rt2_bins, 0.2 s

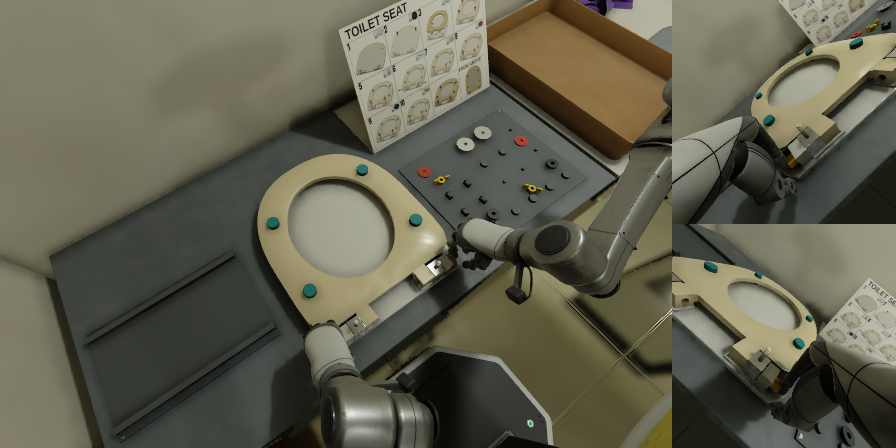R 378 -118 25, 0 0 -100, 99 13 0, 5, tips 16 36 134, 17 65 135, 7 47 80, -11 44 71. L 379 208 26, 1 0 -100, -99 14 -1, 5, tips 16 -35 135, 17 -66 135, 7 -47 81, -11 -43 71. Base. Camera 295 226 711, 40 -22 -89, -56 -83 -4

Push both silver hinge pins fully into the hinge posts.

0 128 126 130 128 128 128 244 128 128 128 128 128 128 128 128 128 128 128 128 128 130 129 128 128 128 243 128 128 128 128 128 128 128 128 128 128 128 128 128 128 128
